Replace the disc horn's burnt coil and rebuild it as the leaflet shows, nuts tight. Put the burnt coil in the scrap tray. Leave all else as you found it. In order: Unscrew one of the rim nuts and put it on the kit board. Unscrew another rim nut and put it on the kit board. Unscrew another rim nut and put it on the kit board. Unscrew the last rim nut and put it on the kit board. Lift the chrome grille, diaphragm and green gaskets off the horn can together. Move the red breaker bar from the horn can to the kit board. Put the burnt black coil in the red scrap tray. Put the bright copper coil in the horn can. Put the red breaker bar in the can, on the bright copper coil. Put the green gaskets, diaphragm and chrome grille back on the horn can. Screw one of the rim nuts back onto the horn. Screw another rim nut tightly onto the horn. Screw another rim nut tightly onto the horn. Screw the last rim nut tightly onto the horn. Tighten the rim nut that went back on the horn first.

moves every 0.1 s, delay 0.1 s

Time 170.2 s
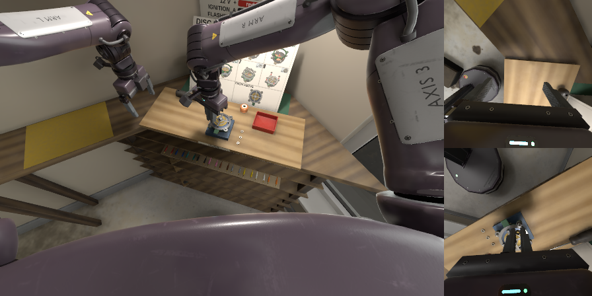C560 R493624354500600500437500578009e549520312 L426622371500600500531500595110e413530299

R532498505500550500500
R533500505500550500500
R533500505500550500500
R533499506500550500500
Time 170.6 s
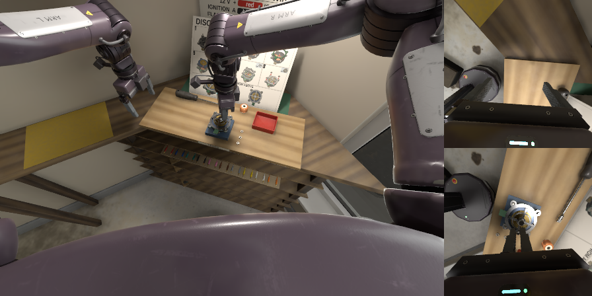C560 R506624357500600500508500600009e563525313 L426622370500600500531500595110e413530299

R532500505500550500500
R528503505500550500500
R524508504500550500500
R517516502500550500500
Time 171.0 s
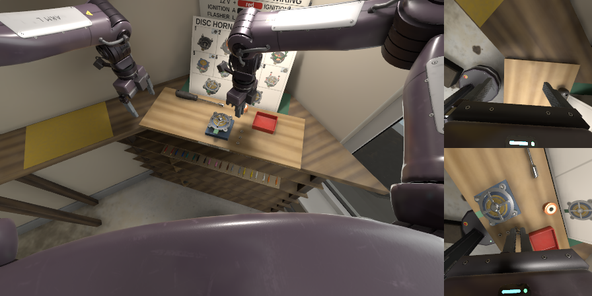C560 R519625360500600500575500567009e573531313 L426622370500600500531500595110e413530299

R510522501500550500500e506521503
R504526500501549500500e500522504
R501527499501545500500
R500523499500535500500
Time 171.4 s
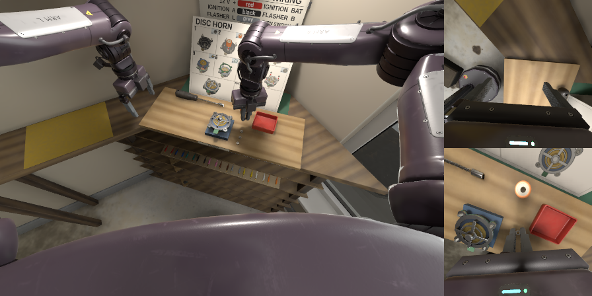C560 R523635360500600500600500498009e575540314 L426622370500600500531500595110e413530299

R500516499500523500500
R500511498500511500500
R500508499501503500510
R500504499500500500509
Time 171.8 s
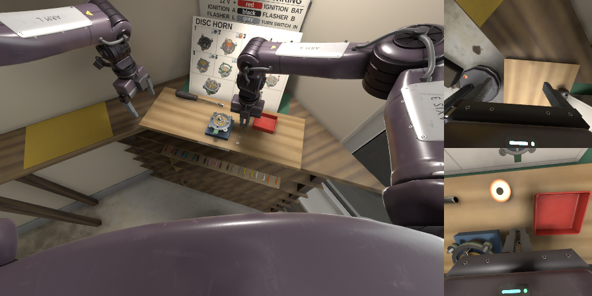C560 R523642360500600500595500469009e575544315 L426622370500600500531500595110e413530299

R501501498500500500500
R501500498
hold
hold
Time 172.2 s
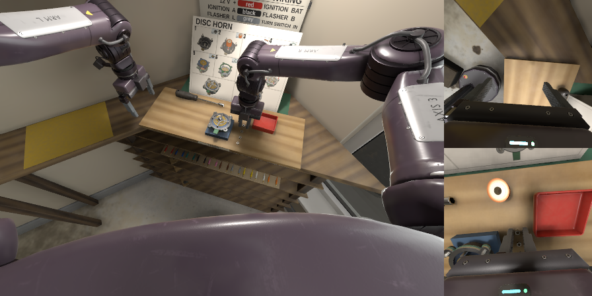C560 R523643360500600500595500469018e575545315 L426622370500600500531500595110e413530299

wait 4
R500499499
R499499499
hold
hold
hold
R501492499500501500500 L509499496
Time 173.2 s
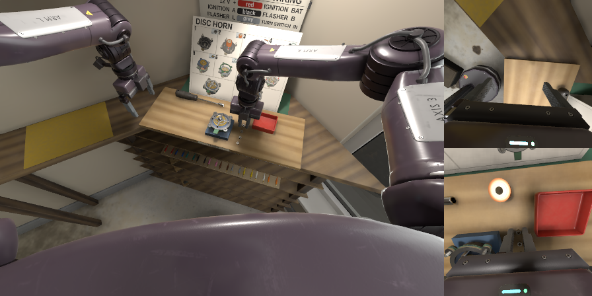C560 R522643360500600500595500469018e575545315 L426622370500600500531500595110e413530299

R501484499500504500508 L520499494
R501474498500516501500e500487499 L534499492
R502467497500528501500e500480498 L545499489
R506467494500535500500e505475495 L551499488
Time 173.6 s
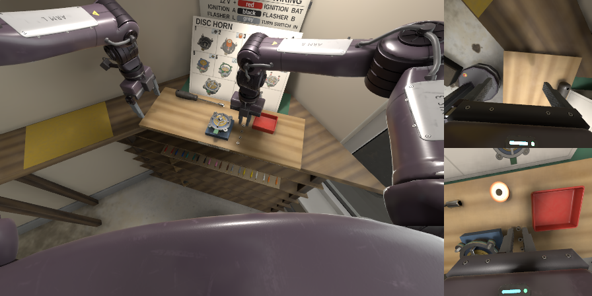C560 R523635360500600500588500453018e577539314 L437622368500600500531500595110e415530299

R512474488500538500500e510478493 L552499488500501500500
R521484479500541500500e521487490 L553500488
R529493472500543500500e531491485 L553500488
R533498467499543500500e534497483 L553499488
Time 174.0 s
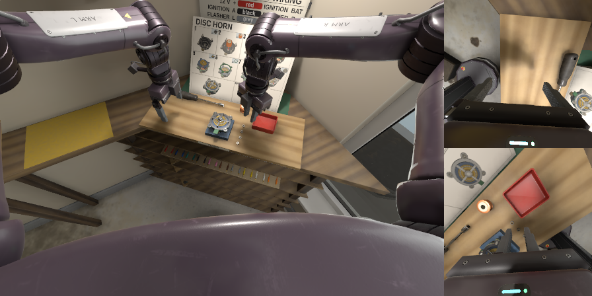C560 R529625354500600501547501412026e587532308 L460623364500600500532500595110e424530303

R533499466499542500500e536499480 L553499487
R529499470500538500500e529497481 L551500488500501499500
R523500476500532500500e522500484 L548500489
R515501483499523500500 L542499490
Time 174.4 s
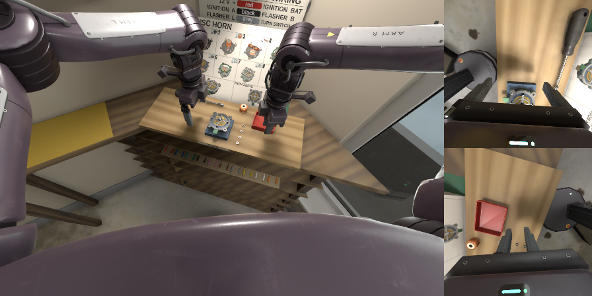C560 R542625341500600501489501401026e601531300 L482623359500600500533500595110e436531306

R510501488499516500500 L534500492
R505500493500509500500 L524501494
L515503495
L506505497
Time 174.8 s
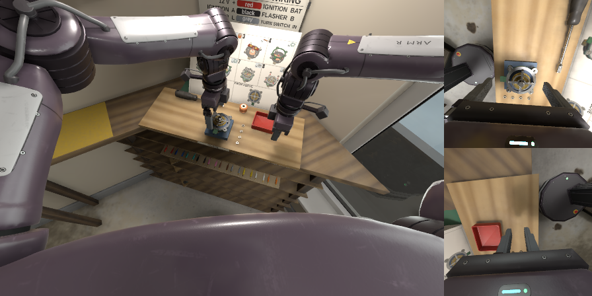C560 R546626337499600501468500405026e604532297 L496623356500600500533500594110e444533306

L501507498
L499505499
hold
hold
